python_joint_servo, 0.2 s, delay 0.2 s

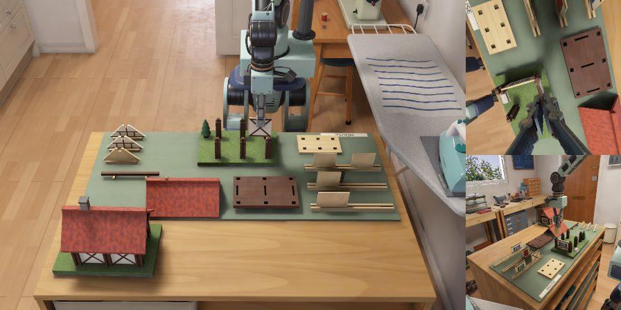R joints 22 18 19 112 -7 50 -89, 462 -40 185, 1 1 -100, 100 -2 1, 3. Torso joints 436. Base. Camera 1638 -92 1069, -75 -2 -66, -2 100 0
arm.servo_j([0.378, 0.319, 0.327, 1.962, -0.119, 0.871, -1.545])
arm.gripper.move(0.003)
torso.move(0.436)
base.move(0.000, 0.000, 0.000)

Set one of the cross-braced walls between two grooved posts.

arm.servo_j([0.404, 0.316, 0.324, 1.988, -0.119, 0.851, -1.600])
arm.gripper.move(0.000)
